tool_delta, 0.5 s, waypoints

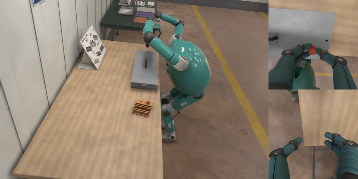R 301 923 2292, 0 100 0, -100 0 5, 60, tips 0 -39 145, 12 38 146, -12 38 146. L 204 896 2009, 1 100 0, 6 0 100, 9, tips 0 14 144, 12 -12 146, -12 -14 146. Base. Camera 1087, 5 58 81, 100 -8 0

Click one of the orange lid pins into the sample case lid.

R500500500499501500502t500499500i500500500m500500500 L498562529500502499491t500476487i500520491m500520491 B500500500
